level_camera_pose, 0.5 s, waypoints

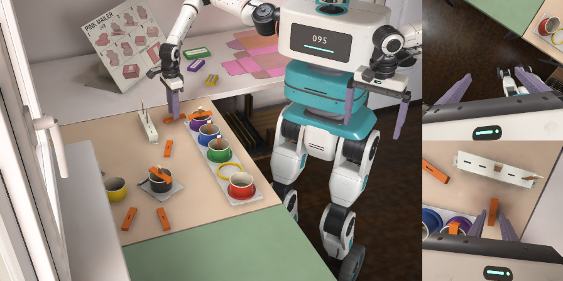R -176 1043 1676, 0 100 0, -43 0 90, 38. L 425 781 1157, 0 100 0, -84 0 55, 128. Base. Camera 1079, -2 58 82, 100 3 0
R456761669500600500457500590038 L606695539500600500416500555128 B500500500

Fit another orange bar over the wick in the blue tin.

R456766669500600500457500590038
